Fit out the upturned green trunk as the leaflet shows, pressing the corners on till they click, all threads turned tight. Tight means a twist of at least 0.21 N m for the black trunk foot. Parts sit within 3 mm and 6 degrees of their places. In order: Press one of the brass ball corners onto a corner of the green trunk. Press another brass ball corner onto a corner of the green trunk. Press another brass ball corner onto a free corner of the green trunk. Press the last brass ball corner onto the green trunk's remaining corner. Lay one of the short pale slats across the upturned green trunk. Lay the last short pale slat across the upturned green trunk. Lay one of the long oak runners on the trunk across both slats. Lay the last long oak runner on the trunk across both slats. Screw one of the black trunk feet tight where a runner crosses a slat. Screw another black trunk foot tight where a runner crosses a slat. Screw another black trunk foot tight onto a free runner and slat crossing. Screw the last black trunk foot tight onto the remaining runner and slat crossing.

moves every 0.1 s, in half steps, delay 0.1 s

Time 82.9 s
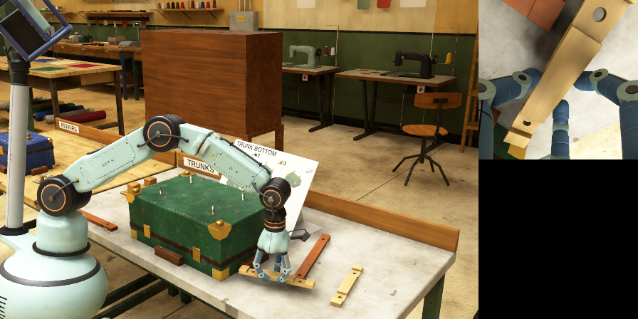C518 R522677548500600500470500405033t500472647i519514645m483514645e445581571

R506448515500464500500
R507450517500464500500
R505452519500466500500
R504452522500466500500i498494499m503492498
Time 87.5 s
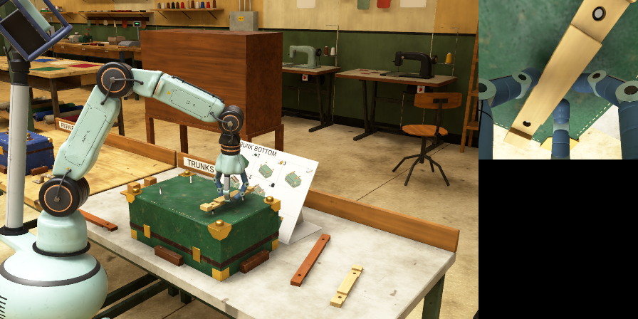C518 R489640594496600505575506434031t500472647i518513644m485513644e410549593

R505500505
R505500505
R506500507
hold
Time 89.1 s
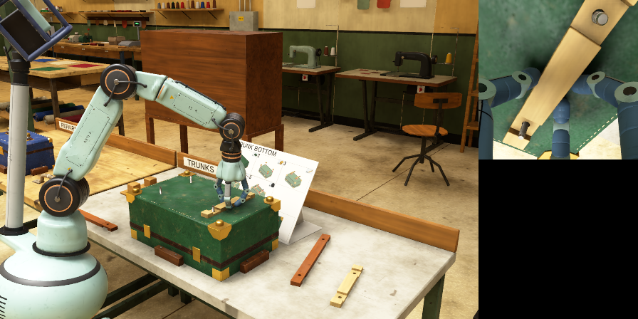C518 R490646595496600505575506434030t500472647i516514644m485513644e412550593

Rt500508497i500496499m502495499
Rt500503499i500499500m501498500
Rt500499500i501501500m499500500
Rt500497500i503502500m497501500
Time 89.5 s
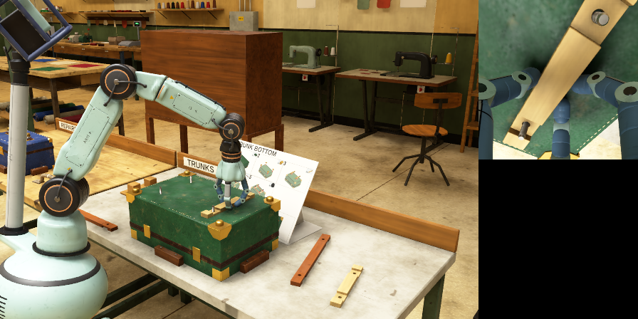C518 R489646595496600505575506434030t500472647i516514644m485513644e412550593

Rt500495500i505502500m495502500
Rt500485500i516507502m481508502
Rt500488499i516506502m481507502
Rt500493499i513504502m482507502
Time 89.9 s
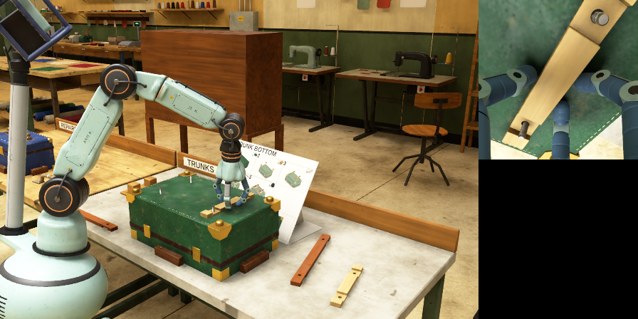C518 R489646595496600505575506434043t500464647i522517644m480516644e412550593

Ri509502502m485505502
R500492500t500501500i507502501m487504501
R500470500502500499500i507502501m489504501
R503454497502498491500i502501500m499500500
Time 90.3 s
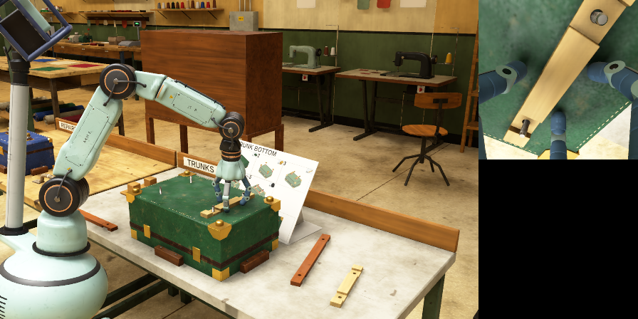C518 R489645595496600505575506434069t500457646i536521647m461522646e412550593

R509454495500498477500i499500500m504498500
R517462493499498465500i498499500m506498500
R526474489498496463500
R533482485498496463500
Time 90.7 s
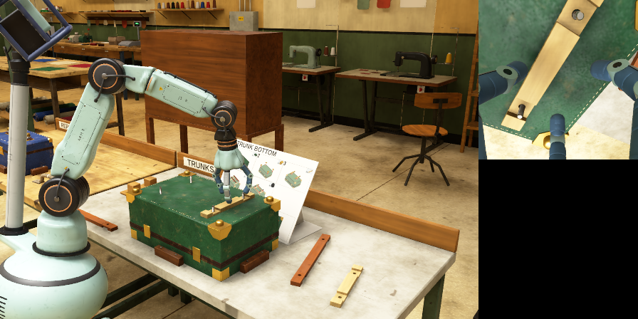C518 R493635594516599505576491436070t500458646i537521647m462522646e401545593

R535486484498498461500
R535486484498498461500
R535486484496496462500
R534484487496496464500
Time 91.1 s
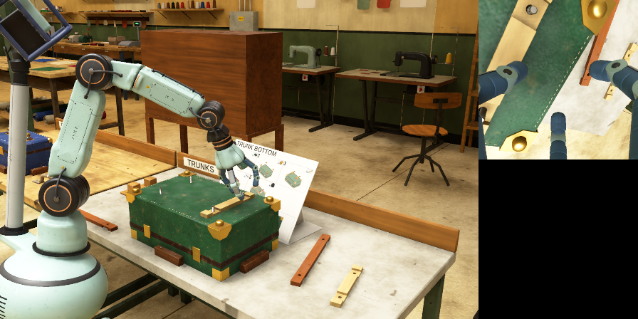C518 R502631590543590504572469438069t500458646i537521647m463521646e394542593

R530484488497498468500
R522486490497500474500
R511494495
hold
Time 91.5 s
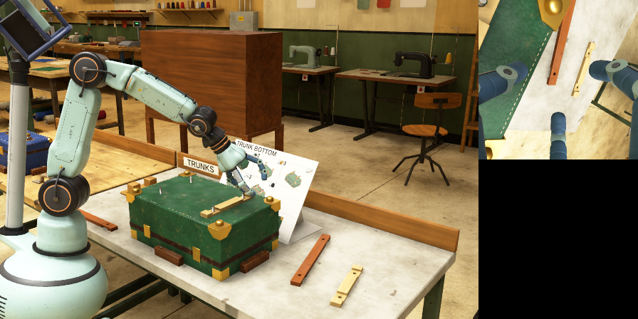C518 R508628588561579503564453440069t500458646i537521647m463521646e392542593

hold
hold
B500499500
B501495500
B502490500
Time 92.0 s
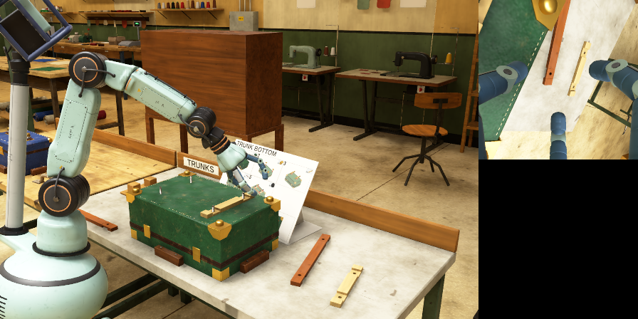C518 R508628587561579503564453440069t500458646i537521647m463521646e393542592

B503485500
B505480500
B506475499
B506471499
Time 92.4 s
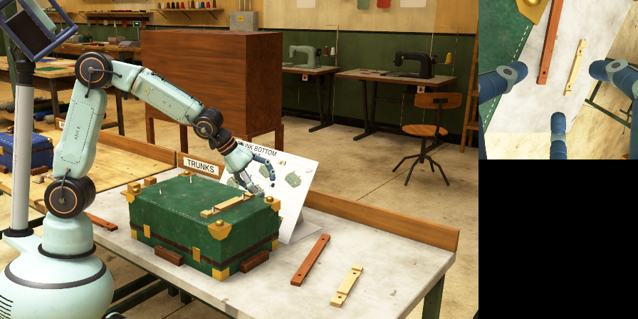C518 R516628583561579503564453440069t500458646i537521647m463521646e400542588

B507468500
B507467500
B508465499
B508464499
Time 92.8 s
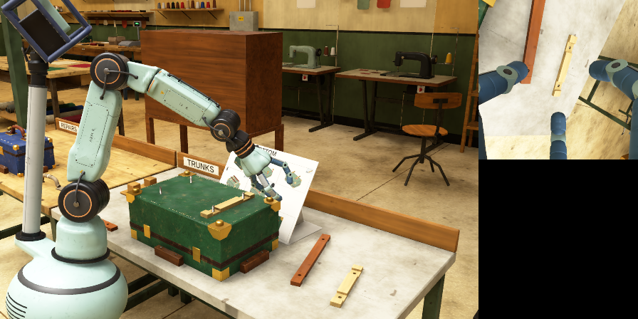C518 R529628576561579503564453439069t500458646i537521647m463521646e413542581

B508465500
B507466500
B507468499
B506471499
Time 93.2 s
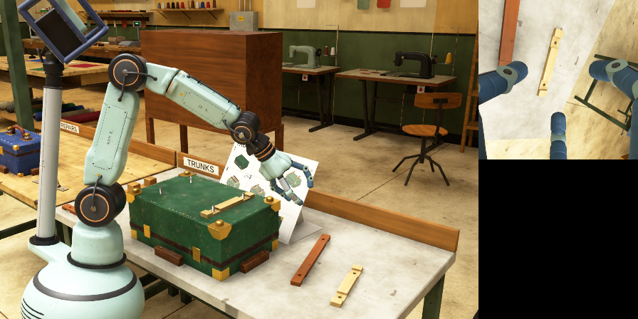C518 R541628569561579503564453439069t500458646i537521647m463521646e424542575

B505475500
B505479500
B504483500
B502489500
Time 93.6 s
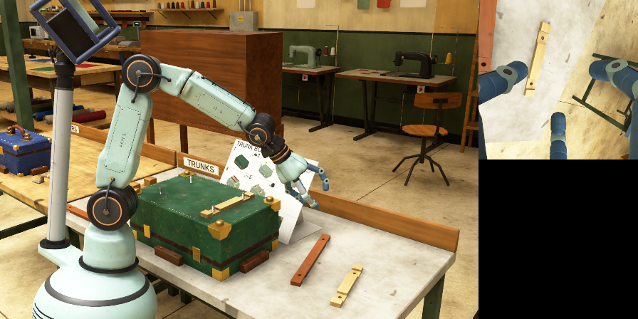C518 R551628563561579503564453439069t500458646i537521647m463521646e434542570

B501494500
hold
hold
R500500500
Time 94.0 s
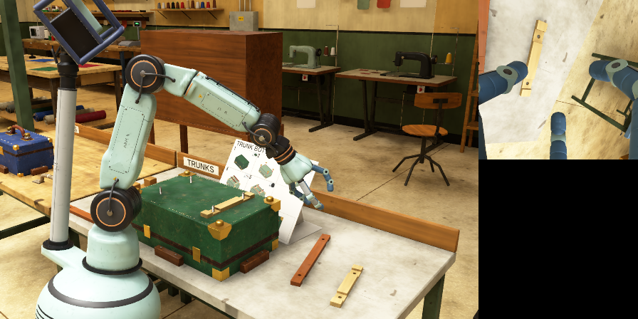C518 R553628562561579503564453439069t500458646i537521647m463521646e437542568

hold
hold
hold
R513520496499498504500
R528542490498498507500
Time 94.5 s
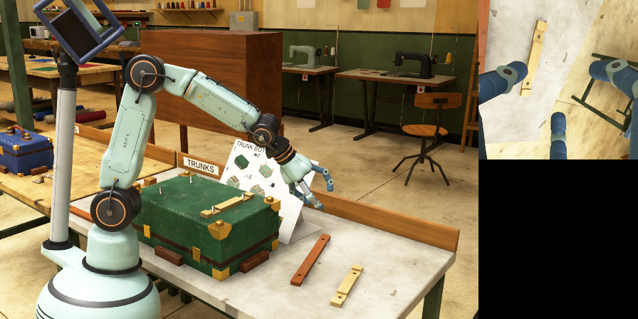C518 R554629562560580503565453440069t500458646i537521647m463521646e439542568

R543562484494496510500
R553574481492494510500
R557582480493494506500
R555582481494494502500
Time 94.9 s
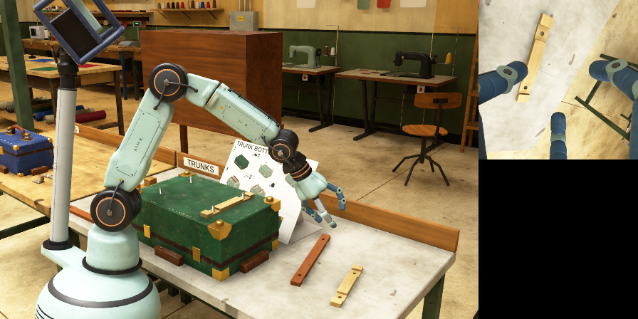C518 R563643559555584501570456444069t500458646i537521647m463521646e452547567

R547570483495496505500
R538556486495496512500
R529540492498496521500
R521526494498498532500
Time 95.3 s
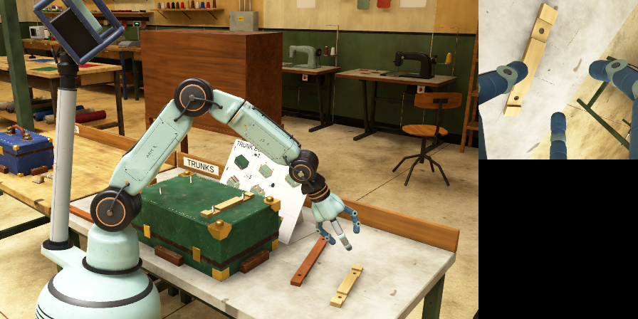C518 R574658555546589500576461448069t500458646i537521647m463521646e471559564

R517520493499498535500
R517520493499498535500
R519520495499498535500
R519522495499498535500
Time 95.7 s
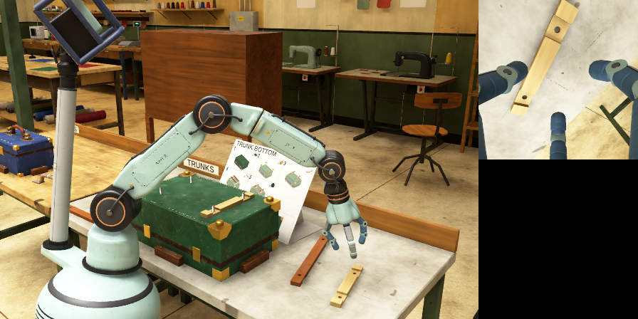C518 R577663554520598500585483450069t500458646i537521647m463521646e484572561

R519524495501498533500
R517522495501498527500
R510514497500500515500
R504504499499500504500
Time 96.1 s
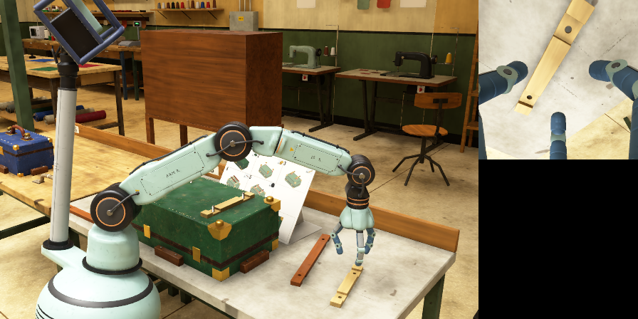C518 R580667553500600500587500451069t500458646i537521647m463521646e495588558

hold
R500500500
R500504500
R496516493
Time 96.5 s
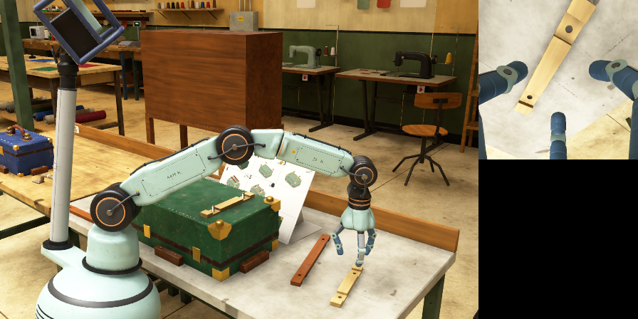C518 R580668553500600500587500451069t500458646i537521647m463521646e495588558

R492532486
R488550478
R487560475500498500500
R488560478
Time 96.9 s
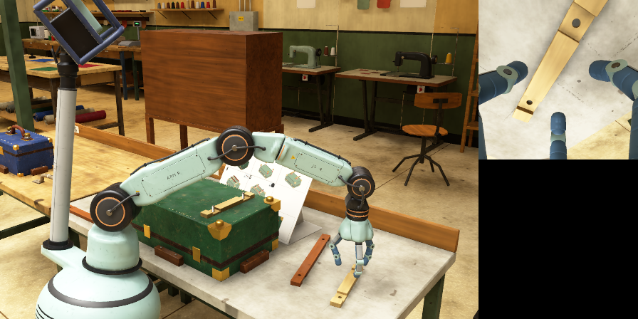C518 R578678548500600500587500451069t500458646i537521647m463521646e496589557

R492554486
R496542493
R498530499
R500514500
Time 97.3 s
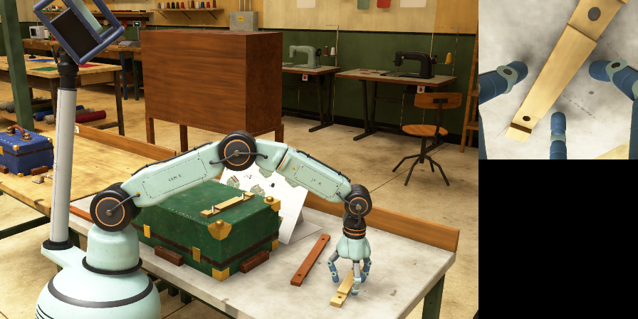C518 R576687546500600500587500451069t500458646i537521647m463521646e497592556

R500504500
hold
hold
R500502500t500505500i496498500m504497500
hold
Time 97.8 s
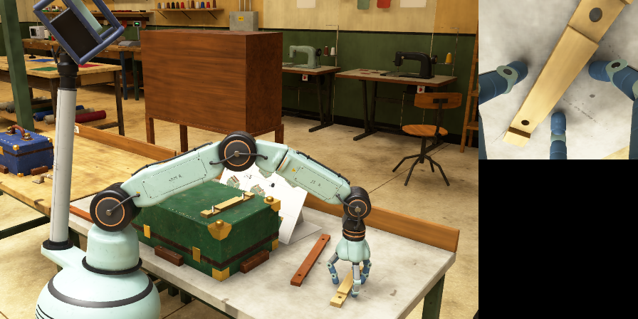C518 R577688546501600500587500451067t500459646i537521646m464521646e497592556

R500500500t500505500
Rt500505500i496498500m504498500
Rt500505500i496498500m504498500
Rt500505500i496498500m504498500
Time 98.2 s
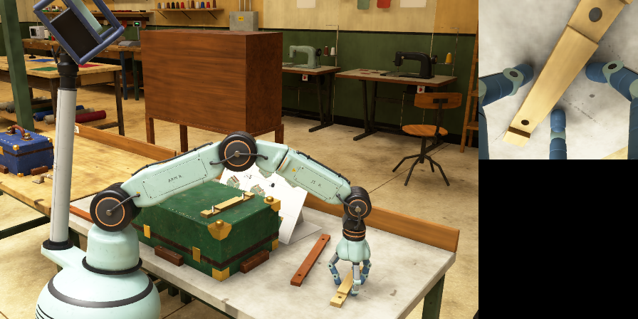C518 R577688546500600500587500451056t500466646i533519647m468518646e497592556

Rt500505500i496498500m504498500
Rt500505500i496498500m504498500
Rt500505500i496498500m504498500
Rt500505500i496498500m504498500
